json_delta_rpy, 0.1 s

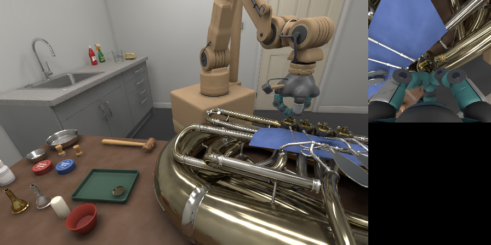R 497 -97 245, 0 -1 -100, -67 74 0, 1, tips 0 -10 109, 10 6 110, -10 6 110. Camera 752 -616 511, -76 43 -49, 53 85 -8

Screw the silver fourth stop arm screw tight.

{"arm": {"position": {"x": -0.5, "y": -0.8, "z": 0.0}, "grip": 0.00}}
